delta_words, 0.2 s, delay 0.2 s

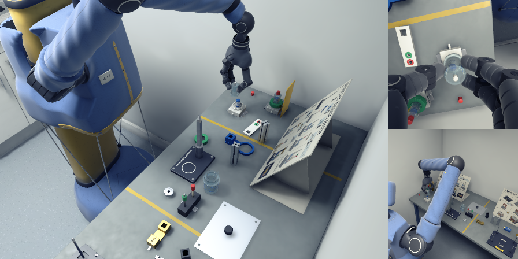R 156 748 1019, -2 100 0, -64 -2 77, 21, tips 0 -23 176, 15 20 178, -15 21 178. Base. Camera 899, -1 70 72, 100 1 0

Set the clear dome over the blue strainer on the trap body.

R right 26 down 24 away 19 ccw 2 tipright 1 close 15t500505498i500495499m500496499
